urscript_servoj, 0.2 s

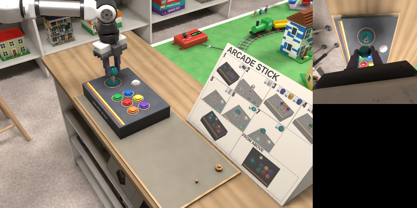R joints -57 108 97 92 71 83 -126, 778 99 136, 0 0 -100, 100 6 0, 33. Torso joints 580. Camera 252 -716 773, 51 57 -64, 74 -67 0
servoj([-0.9874, 1.8935, 1.6875, 1.5988, 1.2453, 1.4489, -2.1988])
rq_move(177)
set_torso([0.580])

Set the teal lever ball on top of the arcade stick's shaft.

servoj([-0.9898, 1.9031, 1.7245, 1.5601, 1.2304, 1.4257, -2.5338])
rq_move(255)
